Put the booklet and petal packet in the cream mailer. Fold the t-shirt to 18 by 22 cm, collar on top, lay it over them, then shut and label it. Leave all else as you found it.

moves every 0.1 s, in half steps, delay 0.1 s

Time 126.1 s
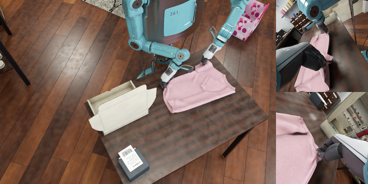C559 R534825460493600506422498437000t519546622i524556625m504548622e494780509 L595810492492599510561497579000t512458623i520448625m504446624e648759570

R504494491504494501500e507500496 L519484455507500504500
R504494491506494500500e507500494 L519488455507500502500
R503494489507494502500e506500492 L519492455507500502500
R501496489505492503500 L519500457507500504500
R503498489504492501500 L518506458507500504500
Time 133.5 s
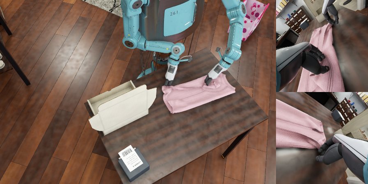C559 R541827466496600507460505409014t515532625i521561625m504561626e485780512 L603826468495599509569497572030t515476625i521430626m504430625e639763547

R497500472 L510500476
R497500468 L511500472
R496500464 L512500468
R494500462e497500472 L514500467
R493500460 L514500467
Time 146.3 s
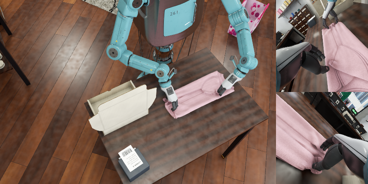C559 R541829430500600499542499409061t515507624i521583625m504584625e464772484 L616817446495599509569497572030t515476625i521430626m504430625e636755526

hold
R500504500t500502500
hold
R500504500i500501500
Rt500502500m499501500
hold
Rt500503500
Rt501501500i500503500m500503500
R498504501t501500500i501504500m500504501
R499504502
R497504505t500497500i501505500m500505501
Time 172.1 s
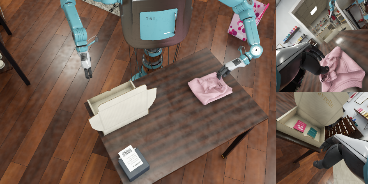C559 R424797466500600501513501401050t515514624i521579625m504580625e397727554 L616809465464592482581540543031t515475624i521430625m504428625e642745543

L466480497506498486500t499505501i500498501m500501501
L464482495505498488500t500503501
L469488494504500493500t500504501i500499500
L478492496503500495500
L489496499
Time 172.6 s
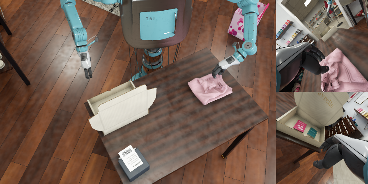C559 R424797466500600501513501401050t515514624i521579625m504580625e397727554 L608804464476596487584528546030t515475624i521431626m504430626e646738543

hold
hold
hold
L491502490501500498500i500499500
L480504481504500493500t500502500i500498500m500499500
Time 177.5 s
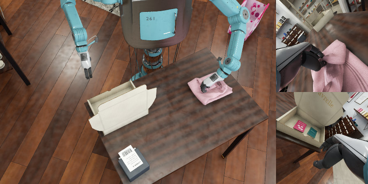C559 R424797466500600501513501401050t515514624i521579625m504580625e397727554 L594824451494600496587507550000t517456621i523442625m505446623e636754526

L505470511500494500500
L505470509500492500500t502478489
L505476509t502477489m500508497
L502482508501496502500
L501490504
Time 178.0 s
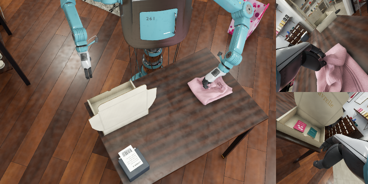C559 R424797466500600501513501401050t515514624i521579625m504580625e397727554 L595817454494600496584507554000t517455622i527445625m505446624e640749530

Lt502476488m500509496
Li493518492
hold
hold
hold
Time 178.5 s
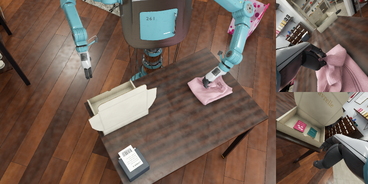C559 R424797466500600501513501401050t515514624i521579625m504580625e396727554 L595816454494600496583507555000t516455622i529447625m504447624e641748531

Lm501509496
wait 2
L504496505498498501500t503475487e509488504
L507490511497498503500
L514484521494496508500
L519480530493496512500
L523482539492494515500
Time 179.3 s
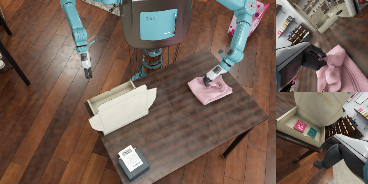C559 R424797465500600501513501401050t515514624i521579625m504580625e396727554 L597814456491599494582511556000t517455622i529447625m505447624e643745534

L526486541490494515500
L526496543488494516500
L526504543488496516500
L528514542488496516500m500510495
L528522542488496516500
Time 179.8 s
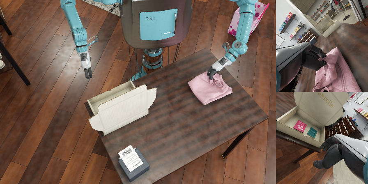C559 R424797466500600501513501401050t515514624i521579625m504580625e396727554 L602811467478596483577528558000t517455622i529447625m505447624e646738547

L528528540489496513500
L526532534489498513500
L522534527491500511500
L516534522494500508500
L510526514495500505500
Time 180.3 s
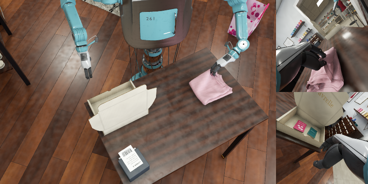C559 R424797466500600501513501401050t515514624i521579625m504580625e396727554 L609818476467590473570543556000t517455622i529447625m505447624e637747559

L506518509
hold
L501504502
hold
hold
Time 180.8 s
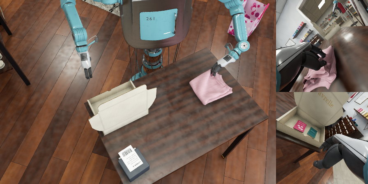C559 R424797466500600501513501401050t515514624i521579625m504580625e396727554 L610822478464589471569546555000t517455622i529447625m505447624e634751559

hold
hold
hold
hold
hold
hold
L500500500501500502500
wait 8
L501504502
L501510504
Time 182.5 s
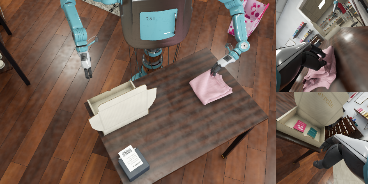C559 R424797466500600501513501401050t515514624i521579625m504580625e396727554 L610822478464589471569546556000t517455622i529447625m505447624e634751559

L503514503498500501500
L504516505
L502514506e498504494
L501512504
Lt501483492i491512494m500506497
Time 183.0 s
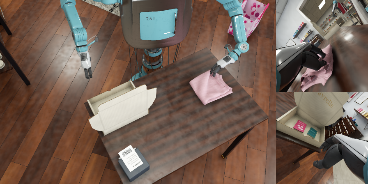C559 R424797466500600501513501401050t515514624i521579625m504580625e396727554 L611826479463588470569547555000t517455622i529447625m505447624e632753558

L501502502501500502500t500498499i492504498m499500499
Lt499508502i493496500m499496501
Lt500511503i496497500m500496501
Lt501511502m500496500
Lt501508501i499497500
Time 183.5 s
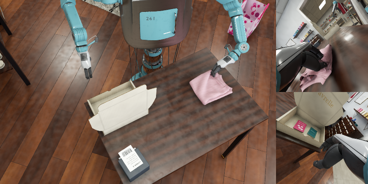C559 R424797466500600501513501401050t515514624i521579625m504580625e396727554 L611826480463588470568548555005t515462624i521442625m504443625e632753558

Lt501507500i500495500m500496500
Lt501506500i500496500
L500502500
Lt500506500i500497500m500497500
Lt500508501i500496500m500495500
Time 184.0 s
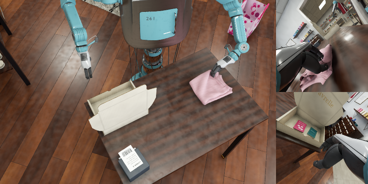C559 R424797466500600501513501401050t515514624i521579625m504580625e396727554 L611826479463588470568548555017t516470624i521438625m504438625e632753558

Lm500496500
Lt499506501
Lt499507500i500497500m500497500
Lt499507500i500497500m500497500
hold
hold
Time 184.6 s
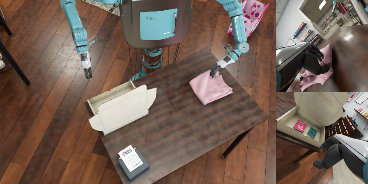C559 R424797466500600501513501401050t515514624i521579625m504580625e396727554 L611826479463588470568548555029t515476624i521432625m504432625e632753558

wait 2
R504498493500498500500 L502498501t499504501
R510498485500496500500e499516488 L504494501501500498500i500499500m500499500
R520496474500492500500e500530477 L507486502503500497500t500503501
R529494461500488500500e498540463 L509478504503500497500i500498500m500498500
R542490449500482500500e496548441 L509470504503500495500t500498500
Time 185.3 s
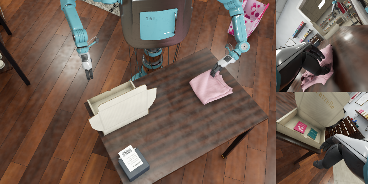C559 R426797463500600501516501401050t515514624i521579625m504580625e396730551 L612825480464589471569546556035t515481625i521430625m504430625e633751558

R555490442500480500500e488540426 L508464500505500495500i500498500m500498500
R562488440499478498500e480522410 L505462496506502492500
R565488443498476499500 L502462491506502492500t500501499i500497500m500497500
R565492449498476499500 L498464486506504492500
R565492457500476500500 L494462479506504492500
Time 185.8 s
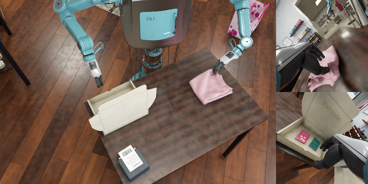C559 R441794448500600501535501406050t515514624i521579625m504580625e393738531 L614816480469592476572539557036t515479625i521428625m504428625e640742560

R565494464500476500500 L491462474508504490500t500502500i500498500m500498500
R562496471499474498500 L488464470508506490500t500503500i500497500m500497500
R565498478499472496500 L487468466506506490500
R568500484499470498500 L488472464506504492500i500498500m500498500
R574500490499468498500 L489476466508504492500t501502500i500498500m500498500
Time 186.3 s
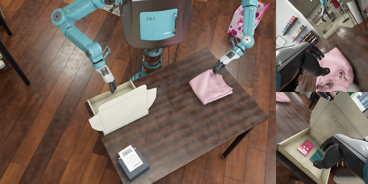C559 R457793439500600500555501417050t515514624i521579625m504580625e394742511 L612807473477596483578528556043t515482624i521424625m504424625e647732552

R578500495499468498500 L489478466506504492500t501502500i500498500m500498500
R581500501500468500500 L490482463506504490500
R585502506500468500500 L490482463506502490500t500502500i500498500m500498500
R586502512499468498500 L489484461506502490500
R581502517499470498500 L489488461504502493500t500502500
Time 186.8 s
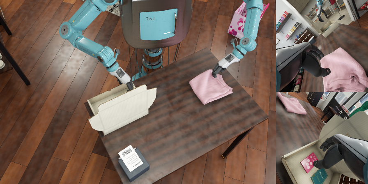C559 R478793438499600500577501436050t515514624i521579625m504580625e404752498 L609801463485598490582518555048t515485624i521422625m504421626e650728542

R570502520499474498500 L491492465505502495500i500499500
R557504518500480500500 L493494473505502495500
R539504512500486500500 L495496483
R523502508500492500500 L497498488
R510500506 L498498494499500498500
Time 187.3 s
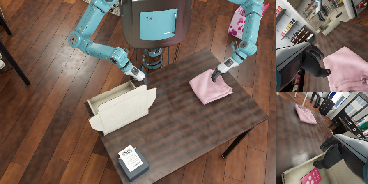C559 R495794442499600500589500454050t515514624i521579625m504580625e415759491 L607799456490599494583511554051t515486624i521420625m504420626e649734535

hold
hold
hold
R506500500499498498500 L498500499
R513500503499494498500m500499500 L495500495
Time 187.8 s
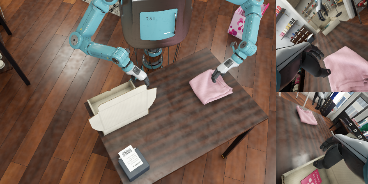C559 R496794443500600500590500456050t515514624i521579625m504580625e415760491 L607799455491599494583511554051t515486624i521420625m504420626e649734535

R526502505500490500500 L489500491502502499500
R539502508500486500500t500501500m499500500 L486502485501502498500t500499500m500501500
R555502512499480498500i500499500m500499500 L483504482501502496500i500501500
R566504515499474498500i500500501m499500500 L478504479503500495500t500498500i500502500m500502500
R573506517499472498500t500505500i500497500m500498500 L475506476503500495500t500495500i500503500
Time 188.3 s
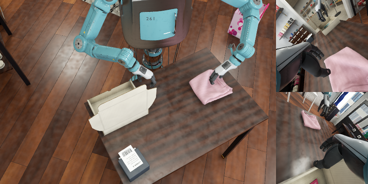C559 R507794445501600500595499468049t515515624i521579625m504579625e421762487 L604799452493600495584508553050t515486624i521420625m504421626e647738532

R578508518499470498500t500502500i500498500e564518474 L474508474503502495500t500498500i500502500m500502500
R579510518499470498500t500505500i500496500m500498500 L475510476503502497500t500496500i500503500m500502500
R581510515499468496500t500499500i500499500m501500500 L476510480503502497500t500492499i500506499m500504499
R579510516499468496500t500499500m500499500 L478512479503502495500t500498500i500501500m500501500
R579512516501470498500t500499500 L478514479502502493500t500494500i500504500m500503500
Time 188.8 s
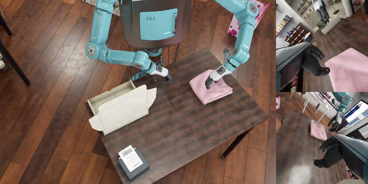C559 R527797450503600500600497496043t515518624i521576626m504577625e438766480 L597802446497600499585503552039t515479624i521426625m504425625e643744524

R579512518501472498500 L480516481503502495500t500503501i500499501m500500501
R581512517499472496500i500499500 L481516482503502495500t500502500m500501500
R583514517499474496500t500505500i500496500m500499500 L482516486503502495500t500503500i500499500
R585516516501476498500t500502500i500498500m500498500 L484516486501500496500t500501500
R586518518501476498500t500505500i500497500 L486518487501500498500
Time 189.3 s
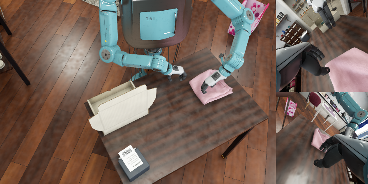C559 R549801454504600501598495521040t515519625i521574625m504576625e457765473 L592806441502600502586498551039t515480624i521426625m504426625e638749517

R583520517499476496500t499500500i501500500m500498500 L486522487i500501500
R579526516499476496500t499500500i500501500e575476488 L487524489t500495500i500503500m500502500
R570530514501478498500t500499500i500501500m500499500e569464481 L487528491t500499500i500501500m500501500
R556534508499482498500i499500500e559462482 L492530492t500495500i500503500m500502500
R543540505499488498500t500501500i500499500e549470489 L492530492t500501500i500499500
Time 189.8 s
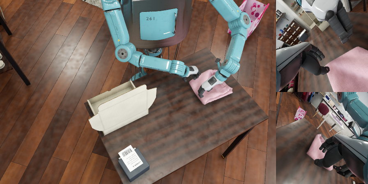C559 R570807459506600503591493541038t515520625i521574625m504573625e478759470 L589813438502600502586497551035t515478624i521428625m504427625e633753513

R530544502t500501500m500499500e538480496 L493526496i500499500
R521542501e530486502 L495520497i500499500
R513530501e519490503 L498512499
R506520500e511494501 L498508499
hold
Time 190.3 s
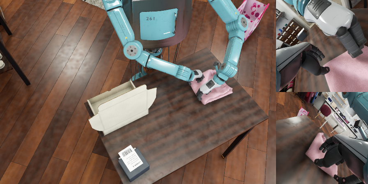C559 R576817459506600503589493545036t515521625i521573625m504573625e488754469 L588818437503600502586497551036t515479624i521427625m504428625e630755512

hold
hold
R501508502 L502506499
R501516502e507498502 L502514499
R501522504e511494501 L500522500
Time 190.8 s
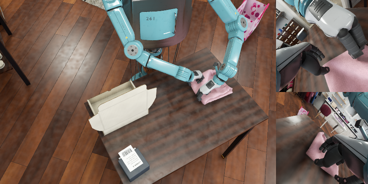C559 R576819459506600503589493545036t515521625i521573625m504572625e489754469 L588819437503600502586497551036t515479624i521427625m504428625e630756512

R503526503e513494501 L501528498
R501530504e516496504 L501530498
R501530502 L501528498
R501524502 L501522498498500499500
R501518504 L500518500
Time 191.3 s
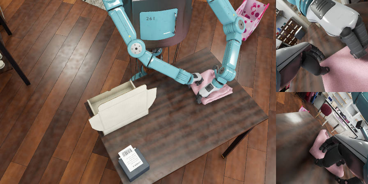C559 R577826460506600503589493545036t515521625i521573625m504572625e493752470 L588826436503600502586497551036t515479624i521427625m504428625e627758511

L500510500
R500504500
R500502500
hold
Ri500499500
hold
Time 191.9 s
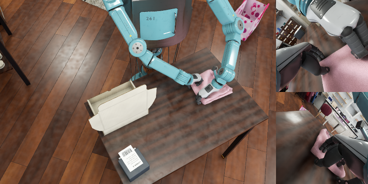C559 R577828460507600503589493545036t515521625i521572625m504572625e494753472 L588828436503600501586497551036t515479624i521427625m504428625e626759511

hold
R500504500 L500502500
L500504500
Rm500501501 L500504500
Ri500501500
R500504500 L500504500
hold
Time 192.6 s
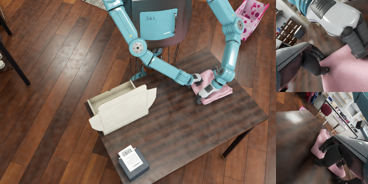C559 R577828460507600503589493545036t515521625i521572625m504572626e495753472 L588828436503600501586497551036t515479624i521427625m504428625e626759511

R500504500
hold
L502504499
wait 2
Lt499500501
Rt500501500m501499500
R500504500501500498500t500503500i500499500m500499500 L501504502502498499500t500498500i500502500m500501500
R501506502503500495500t501509498i500495499m500497499 L502506501505498495500t500490498i500506499m500504499
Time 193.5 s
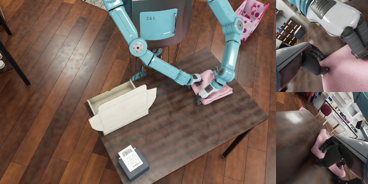C559 R577828460507600503589492545035t515521625i521572625m504572625e495753472 L588828436503600501586497551036t515479625i521427625m504428625e626759511

R501506502504500493500t500501500i500499500m500499500 L504506501506500492500t500498499i500501500m500501500
R502504499504498491500t501510498i500494499m500496499 L502506501506500492500t501489498i500505499m500503499
R502504499504498493500t499499501i500499501m500499501 L502504501505500495500t500499501i500501501m500502501
R503502503t500502500i500499500m500499500 L503502503503500497500t500495500i500503500m500502500
R503502503t501513497i500491498m500495499 L505504503t501484495i500511497m500506498
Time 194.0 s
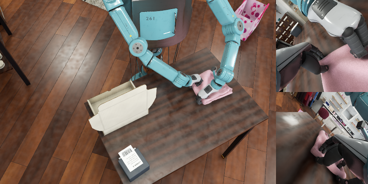C559 R578829461514599507588484545024t515529624i521568625m504568625e495754474 L589829437509599506585489551026t515472624i521432625m504432625e626758509

R505502503t503526490i499483494m500491497 L507504502t503471489i499520493m500511496
R505502503t503529489i499481494m500490497 L505504503t503472488i499519493m500511496
R504504501i499485495m500492498 L505504503t503480492i499513496
R504504501m500494498 L507502502m501506498
R505502503t502518492i500485495m501493499 L507502502t503481492i500514495m501506499
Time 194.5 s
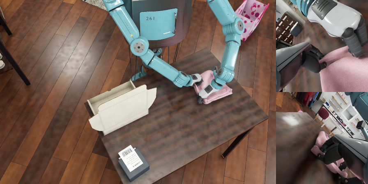C559 R579829461514599507588484545003t516542621i520560623m504561623e497753474 L590829438509599506585489551004t515459621i520441623m504439623e626758509

R505502503t502519491i500484494m501493498 L507504502t503480491i500516494m500508498
R505502503t502520491m500492498 L507504502t503479491i500517494
R505502503t502521490i499483493m500492497 L507504502t503479490m500509497
R507502504 Lt503478490i499518493
R500502500t502522490 L500502500m501509497
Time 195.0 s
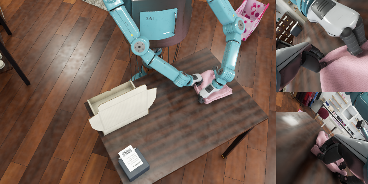C559 R579829461514599507588485545002t516542621i520559624m504559624e498753475 L591829438509599506585489551003t516459621i521441624m504440624e627758510

Rm500492497
R499502498i501482493 L502502499t503477489i499518492m500509496
Rm500491497 Lm500509496
Ri500481493
Rt502523489
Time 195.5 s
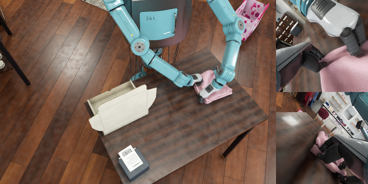C559 R579829461514599507588484545002t517542622i522559624m504559624e498753475 L591829438509599506585489551003t516460622i520441624m504441624e627758510

Ri498481492m501491496 Lt503476489
R498502501501502502500t502524488m501491496 L500500500498500501500i500519492
R496498499499502502500 L498496499
R491492496497504505500 L493490498497500503500m501510496
R488486495496508507500t502525488 L488484495497502505500
R486476495496510507500e459494465 L484476494496502507500
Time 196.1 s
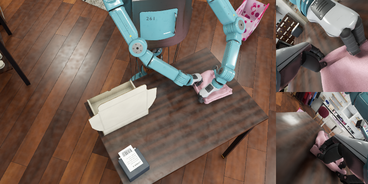C559 R578827461511599506589487543002t517541622i522558625m504558624e495754473 L590827437508600505585491551003t516460622i523442624m504441624e627758510

R482466495496510509500e458486462 L481468493496502507500t502475488
R480458495498508509500i497481492m501490496e458484462 L480460495496502507500
R481452497498506507500e461482465 L480452495496502509500i497519492
R481446499499506504500e463478464 L481446497496502509500
R482442501499506504500i501480492 L481442499496502507500
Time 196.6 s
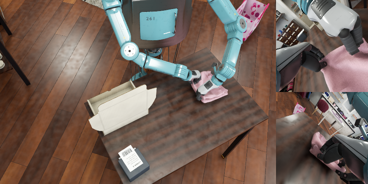C559 R573817459505600501593495536001t516541622i518558625m505557625e484751464 L584817436501600501587499550003t516460622i521441625m505442625e629756511

R482442503499504504500 L482440503496502507500
R482442503499504504500t504526488 L482440501496502507500m500510496
R482442501501504504500i501480491 L480442501496502507500
R478444502501506504500t503527487m500490495 L475446501496502507500
R476444502501506502500 L471446502496504507500
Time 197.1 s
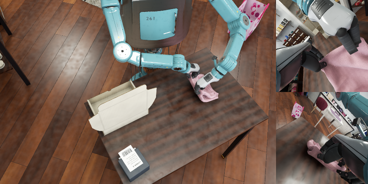C559 R568801460501600500595499532001t515541623i516558625m505557625e476744456 L579801436495600497588506548003t515460622i519442625m504442625e632753512

R474446503501506502500 L469448502498504507500
R482466503501504502500 L480466501499502504500i501520491
R494488500 L492486500t504475488
hold
R500500500
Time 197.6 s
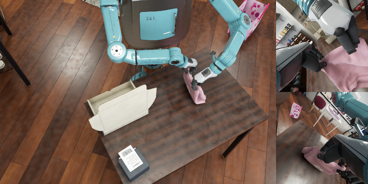C559 R564793460500600500596500528001t515541623i516558625m504557625e470740452 L574792436491599495588511546003t515460622i519442625m504442625e633752510

hold
hold
hold
hold
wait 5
R486478502500504500500 L484478500499504504500
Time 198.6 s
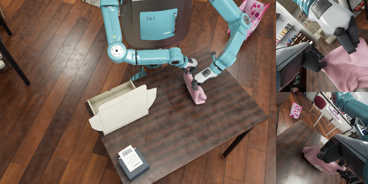C559 R564793460500600500596500529001t515541623i516558625m504557625e470740452 L574792436491599495588511546003t515460622i519442625m504442625e633752510

R472456503500508500500 L467458501498506507500
R462450504500510500500 L457452501496508507500
R460458505500510500500e459476486 L453458502497508505500
R458464507500510500500 L451464503499508504500
R454468506500510500500 L445470505499508504500
